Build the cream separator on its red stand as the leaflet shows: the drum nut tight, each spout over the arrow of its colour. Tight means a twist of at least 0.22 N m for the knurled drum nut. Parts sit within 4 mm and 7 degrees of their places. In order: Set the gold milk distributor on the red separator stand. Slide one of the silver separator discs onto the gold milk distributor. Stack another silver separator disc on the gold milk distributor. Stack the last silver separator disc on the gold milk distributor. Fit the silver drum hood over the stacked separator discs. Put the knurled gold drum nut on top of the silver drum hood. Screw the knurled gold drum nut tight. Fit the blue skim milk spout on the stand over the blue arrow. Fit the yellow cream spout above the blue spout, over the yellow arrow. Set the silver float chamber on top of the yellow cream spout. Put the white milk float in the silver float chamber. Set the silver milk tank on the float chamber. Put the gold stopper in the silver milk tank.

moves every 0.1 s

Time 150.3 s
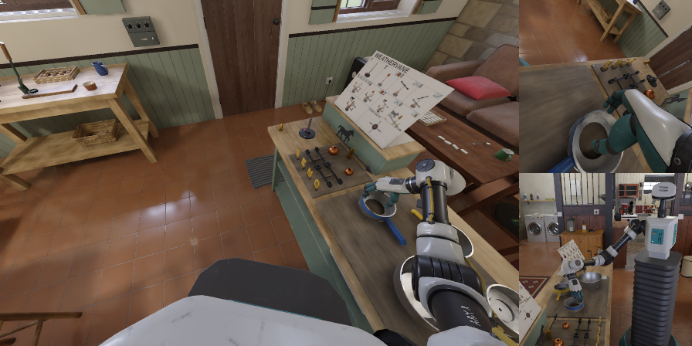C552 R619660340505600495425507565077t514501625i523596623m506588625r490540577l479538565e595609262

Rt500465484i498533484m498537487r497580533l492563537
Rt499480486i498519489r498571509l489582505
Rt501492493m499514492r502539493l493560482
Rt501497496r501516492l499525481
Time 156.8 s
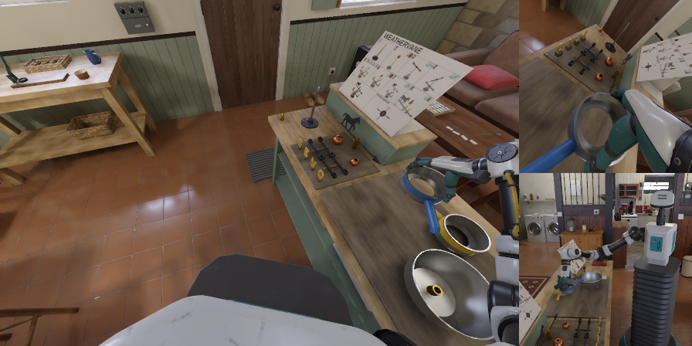C553 R641626333503600494473507596096t516478617i521617617m504616620r487612619l472609599e612595245

R513471493500518500500
R513471493500518500500
R513472494500518500500
R513472494500518500500
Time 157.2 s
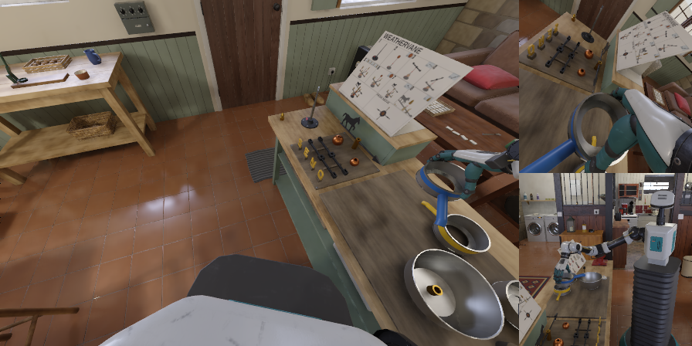C553 R646615331501600494498506600096t516478617i521617617m504616620r487612619l472609599e617590241

R512472494499518500500
R512473494499517500500
R507482496500511500500t497520506i498490505r501493502
R502491498
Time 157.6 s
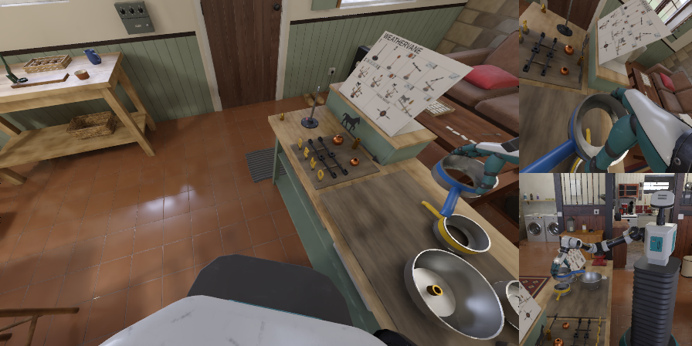C553 R651607329499600493518507598096t516477617i521617617m504616620r487611619l472609599e619586240

hold
hold
B500500498
B500500492
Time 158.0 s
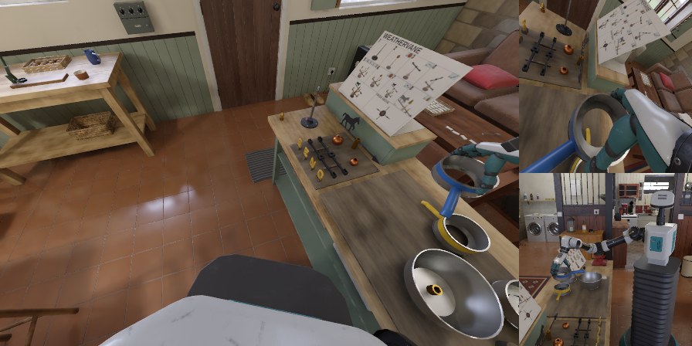C553 R651607329499600493518507598096t515477617i521617617m504616620r487611619l472609599e619586240

B500500483
B500500473
B500500463
B500499455
